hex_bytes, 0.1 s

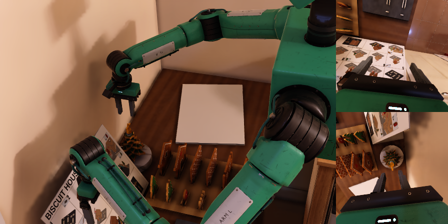R -214 1077 1314, -1 100 0, -95 -1 30, 36. L -260 1058 873, 0 100 0, -32 0 -95, 110. Base. Camera 1329, -4 64 77, 100 6 0

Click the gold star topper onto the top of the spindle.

7FF7FB79D800800800AB4800800800800800800000800800800
